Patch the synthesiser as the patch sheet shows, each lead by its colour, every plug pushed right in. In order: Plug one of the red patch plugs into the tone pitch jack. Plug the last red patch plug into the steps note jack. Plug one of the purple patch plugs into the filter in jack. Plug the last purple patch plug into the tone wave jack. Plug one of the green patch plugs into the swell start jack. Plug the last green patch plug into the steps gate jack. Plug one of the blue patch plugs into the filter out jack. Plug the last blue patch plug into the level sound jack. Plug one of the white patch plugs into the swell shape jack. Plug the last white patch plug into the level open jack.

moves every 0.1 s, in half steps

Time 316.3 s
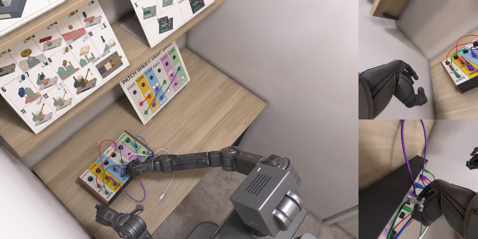C559 R456827381425534556439498420001t514529590i516547592m505538552r491536546l482535542e572784373 L442797318470594515584534458012t514478590i514443592m505463562r492466555l482467550e516799249

R505508504t502514493i503486491
R504512506t503516491i504484490
R506514507t503518490i504483488
R506516507t503519489i504481487
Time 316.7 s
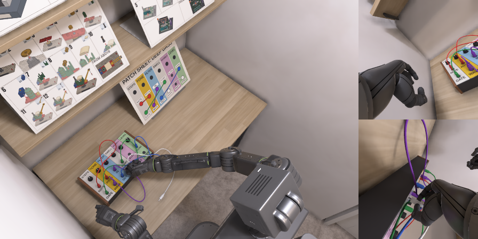C559 R456828381425534556440498420000t514530590i515547592m505538553r491536546l482535542e572784372 L442797318470594515584534458012t514478590i514443592m505463562r492466555l482467550e516799249

R504516506t504520488i505480486
R504520506t504519488
R504524506501500498500i505480485
R504526506
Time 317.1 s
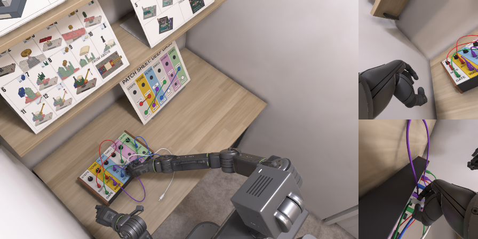C559 R456829381424534556440498420000t513530589i515548592m505538553r491536546l482535542e571784371 L442797318470594516584534458012t514478590i514443592m505463562r492466555l482467550e516799249

R503526508
R503520508
hold
hold
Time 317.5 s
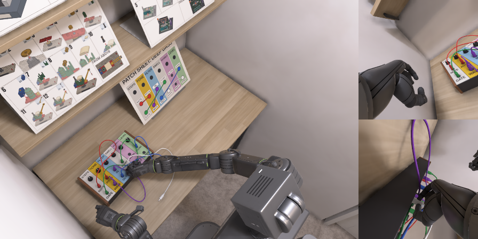C559 R456831381425534556440498420000t511531589i515548592m505538553r491536546l482535542e570785370 L442797317469594516584534458012t514478590i514443592m505463562r492466555l482467550e516799249

hold
R503514508i505480486r500500501
R504512506t505512493i503486490m500500502l500500501
R502506505t504501499i501498497m500499506r500499503l501499503
R501502503t503492503i499507500r500498507l501498506
R502498501t503491502i499508500m500500505r500499505l500499504
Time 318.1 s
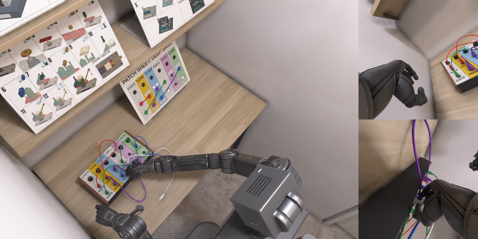C559 R456831381425535556440499420001t513530589i515551591m505537558r491535550l482534545e570785370 L442797318470594515584534458012t514478590i514443592m505463562r492466555l482467550e516799249

R501492498502500501500t502490502i499508500m500500505l500499502
R502488494t500495500i499506500m500500502r500500502l500500501
R505490493t500499500i500502500m500500503l500500501
R508494492i500499500
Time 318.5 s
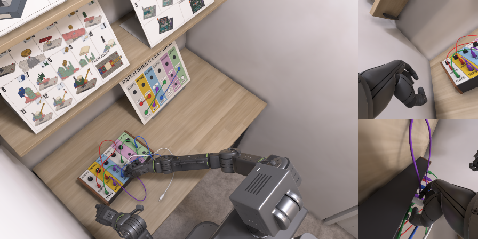C559 R457830381425534557439499420014t515521591i514559591m505537561r491534554l482533548e571785371 L442797318470594515584534458012t514478590i514443592m505463562r492466555l482467550e516799249

R513494490r500500501l500500501
R519490486
R526482481l501500501
R533462475r500499501
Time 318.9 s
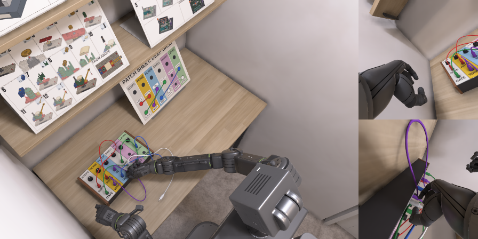C559 R459829379425534557440499420013t514522591i514557591m505537563r491534555l482533549e575786371 L442797318470594515584534458012t514478590i514443592m505463562r492466555l482467550e516799249

R539442471
R542418468
R542404468
R535412474
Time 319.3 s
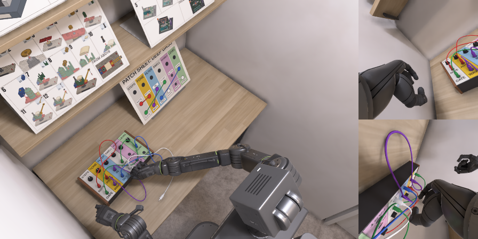C559 R465818374425534557439499420012t514522591i514557591m505537563r491533556l482533550e583784377 L442797318470594515584534458012t514478590i514443592m505463562r492466555l482467550e516799249

R528430480
R516456487
hold
hold
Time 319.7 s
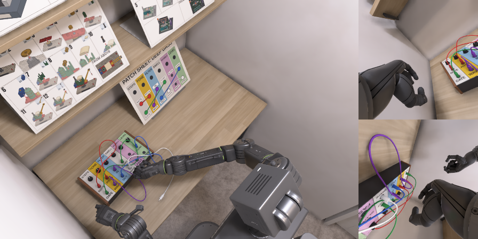C559 R469809372425534557439499420012t514522591i514557591m505537563r491533556l482533550e587782381 L442797318470594515584534458012t514478590i514443592m505463562r492466555l482467550e516799249

hold
R503498499
hold
R505496498497500497500
R509494495492502492500
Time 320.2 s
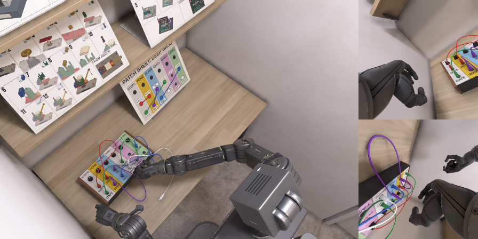C559 R469808372425535556440499420012t514522591i514557591m505537563r491533556l482533550e587782381 L442797318470594515584534458012t514478590i514443592m505463562r492466555l482467550e516799249

R519488491483506484500
R530482485472510473500
R544476480459512463500
R551474476452516455500
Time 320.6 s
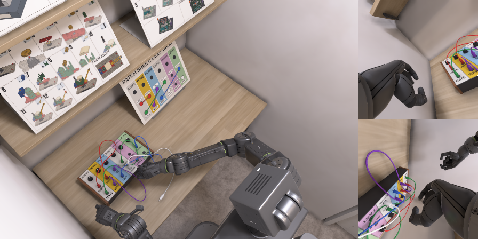C559 R474806369435555553435496424012t514522591i514557591m505537563r491533556l482533550e587777387 L442797318470594515584534458012t514478590i514443592m505463562r492466555l482467550e516799249

R555474473446518453500
R556476472444520452500
R558480472444524454500
R555484473444530459500
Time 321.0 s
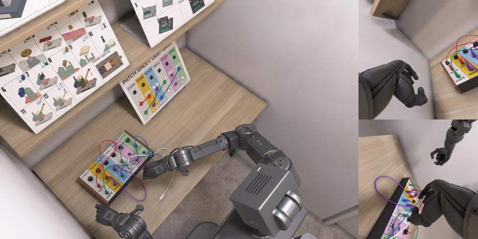C559 R484804365459583538424492435012t514522591i514557591m505537563r491533556l482533550e587771392 L442797318470594515584534458012t514478590i514443592m505463562r492466555l482467550e516799249

R554488475444534463500
R551492476445538466500
R550496476445542470500
R549502477446546473500
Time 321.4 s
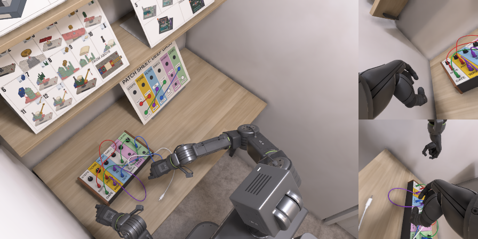C559 R492803361479596518412490453012t514522591i514557591m505537563r491533556l482533550e589771392 L442797318470594515584534458012t514478590i514443592m505463562r492466555l482467550e516799249

R546508478449548478500
R545512480449550482500
R543522481452554486500
R539532484456558490500
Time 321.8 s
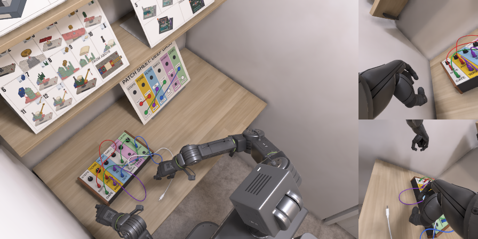C559 R500805357492599493402491483012t514522591i514557591m505537563r491533556l482533550e595775389 L442797318470594515584534458012t514478590i514443592m505463562r492466555l482467550e516799249

R535548485462564492500
R530562487469568496500
R525574487473570497500
R524580489477570499500
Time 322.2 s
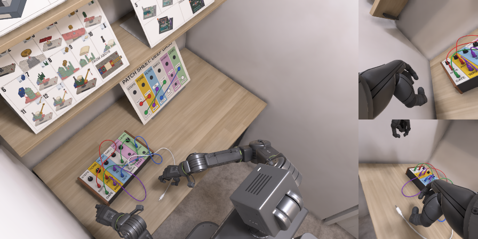C559 R505816354489596475404496526012t514522591i514557591m505537563r491533556l482533550e604783381 L442797318470594515584534458012t514478590i514443592m505463562r492466555l482467550e516799249

R519582491478564499500
R514586493480554502500
R503586499481540505500e523528442
R496582505484524506500
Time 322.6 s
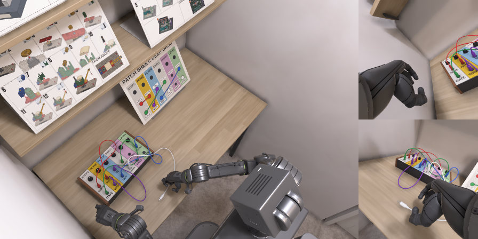C559 R506828353480593468414500552012t514522591i514557591m505537563r491533556l482533550e610790368 L442797318470594515584534458012t514478590i514443592m505463562r492466555l482467550e516799249

R492570508488512508500
R491554507
R494534504496502505500
R497518501
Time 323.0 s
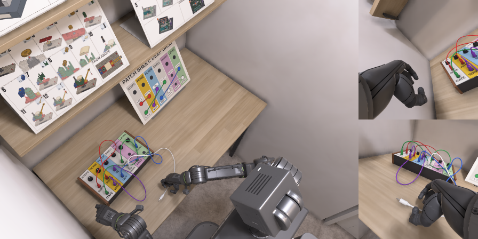C559 R505838354476590464417500556012t514522591i514557591m505537563r491533556l482533550e610791365 L442797318470594515584534458012t514478590i514443592m505463562r492466555l482467550e516799249

hold
hold
hold
R494506493500502500500
R486514487
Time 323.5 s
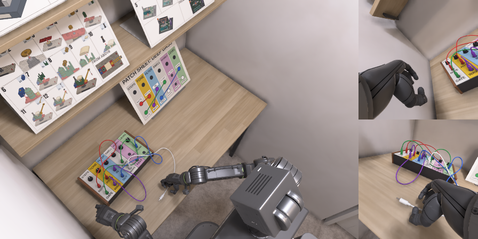C559 R504839354475590464417500556012t514522591i514557591m505537563r491533556l482533550e609792365 L442797318470594515584534458012t514478590i514443592m505463562r492466555l482467550e516799249

R473526477499504502500
R465536474499506502500
R469542476
R477540482500504500500
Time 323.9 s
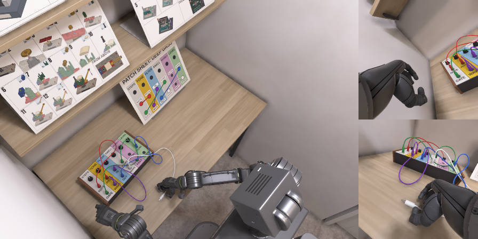C559 R499844351474589464419500558012t514522591i514557591m505537563r491533556l482533550e605795360 L442797318470594515584534458012t514478590i514443592m505463562r492466555l482467550e516799249

R489532489
R496524494
hold
hold
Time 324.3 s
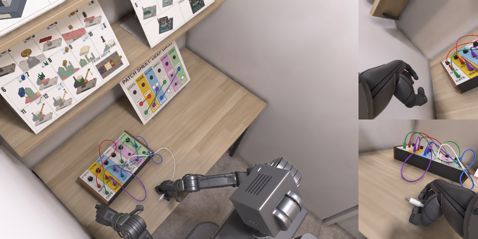C559 R498849349474589464419500559012t514522591i514557591m505537563r491533556l482533550e602796357 L442797318470594515584534458012t514478590i514443592m505463562r492466555l482467550e516799249

hold
hold
Rt500505500i501495500
R502500501
hold
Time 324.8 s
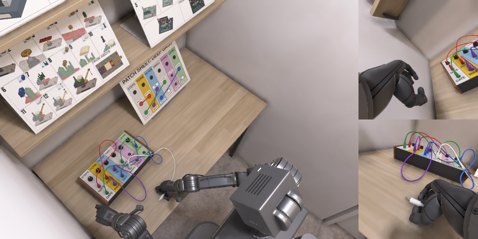C559 R498849349474589464419500559008t515525590i515554591m505537563r491533556l482533550e602796357 L442797318470594515584534458012t514478590i514443592m505463562r492466555l482467550e516799249

Ri500495500
Ri500495500
Rt499501500
Rt500502500i501495500
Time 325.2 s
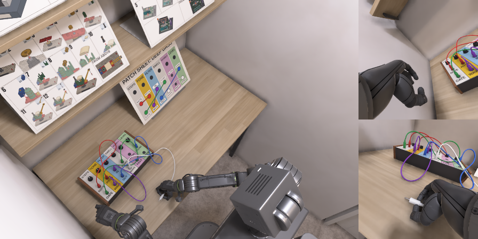C559 R498849349474589464419500559004t515527590i515549592m505537563r491533556l482533550e602796357 L442797318470594515584534458012t514478590i514443592m505463562r492466555l482467550e516799249

Rt500502499i501497499
Rt501510495i502490494m500500498r500500498l500500499
Rt502517490i504485488m500500497l500500498
Rt501514492i502487491r500500497
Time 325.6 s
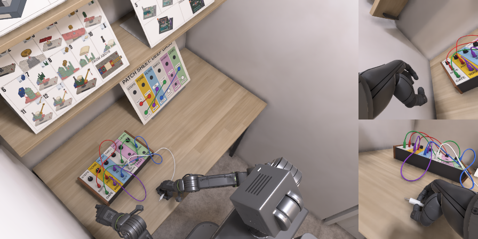C559 R498849350474590464419500559001t515528590i516547591m505537561r491533554l482533549e602796357 L442797318470594515584534458012t514478590i514443592m505463562r492466555l482467550e516799249

R503500499t501510496i502491496m500500497l501500498
Rt501508497i502492497m500500497r500500498l501501498
Rr500500498
Rt501509496i499491495m500500497r500500498l500500498
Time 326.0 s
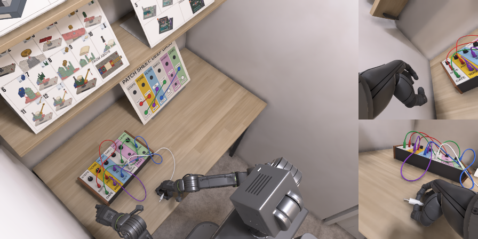C559 R498849350473589464419500559001t515528590i519547591m505537558r491533552l482534547e602796357 L442797318470594515584534458012t514478590i514443592m505463562r492466555l482467550e516799249

Rt501510495i499490494r500500498l500500498
Rt502512494i500488493m500500498r500500498
Rt502514493i501487492m500500498r500501498l500500498
Rt502516491i503486491m500500498r500501498l500501498
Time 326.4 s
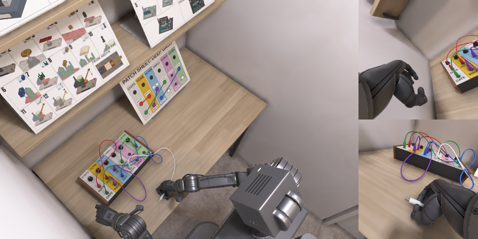C559 R498849350474590464419500559001t515528590i516547591m505537555r492534549l482534544e602796357 L442797318470594515584534458012t514478590i514443592m505463562r492466555l482467550e516799249

Rt503518489i504484489
R500498500t503519488i504483488m500501499r500501499
R500494500m500501499r500501499
R500482500t502516490i503485490
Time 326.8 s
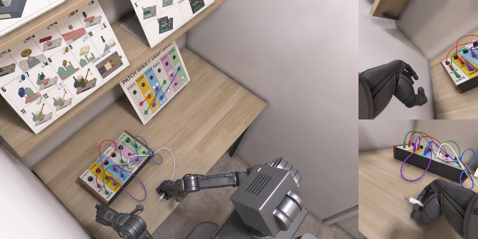C559 R498849350474590464419500559001t516529590i516547591m505538553r492535548l482535543e602796357 L442797318470594515584534458012t514478590i514443592m505463562r492466555l482467550e516799249

R503468499t501512494i502489494m500501499r500501499
R503448499t501508496i502492496
R503430499r500501499
R498414504503494497500e496488535
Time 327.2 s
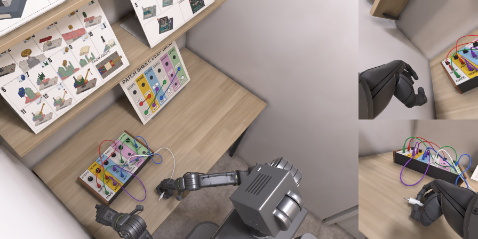C559 R498842350473590464420500559002t515528590i518547592m505538552r492536547l482535543e604795358 L442797318470594515584534458012t514478590i514443592m505463562r492466555l482467550e516799249

R493406510509488493500t501510495i500490494e482482551
R488402523521476487500t502513493i500488492
R483400534532462481500t502515492i501486491m500499500
R479402543542452479500t502517490i503485490
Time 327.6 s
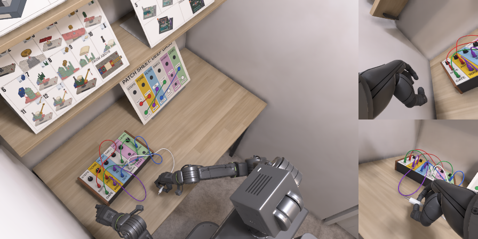C559 R496827353482594471414499550001t516528590i516547591m505538552r492536547l482535543e599791368 L442797318470594515584534458012t514478590i514443592m505463562r492466555l482467550e516799249

R477408549549446477500t503518489i504484489
R475422553554442480500t503519488i504483488
R476436555559442484500
R476454555561442489500t501516491i503485490
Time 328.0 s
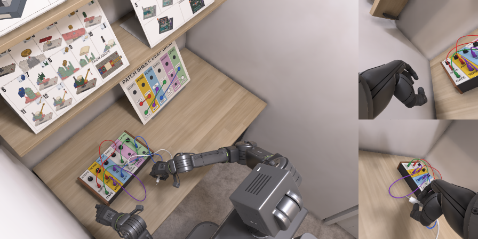C559 R493814362499600497402499521001t516529590i516547591m505538552r492536547l482535543e588782381 L442797318470594515584534458012t514478590i514443592m505463562r492466555l482467550e516799249

R476468555561444494500t500511494i502489493m500501500
R476478555562444498500t500508496i501492496
R476484555561444504500i501491495
R479486554561444511500t501511495i501490494
